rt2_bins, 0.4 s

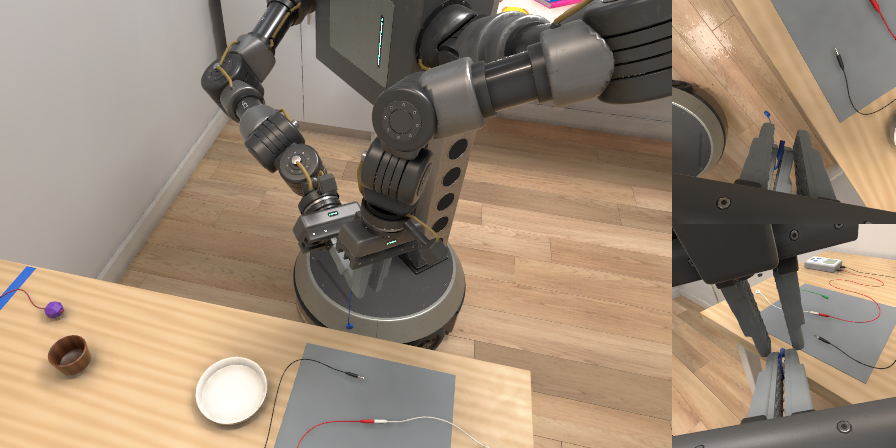R 401 414 73, 8 94 -34, 99 -2 16, 4. L 399 439 85, 17 3 -99, 99 -3 16, 20. Camera 690 799 682, -38 -59 -71, -85 53 2

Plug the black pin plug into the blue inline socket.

0 128 128 128 128 128 128 255 129 140 146 135 120 97 209
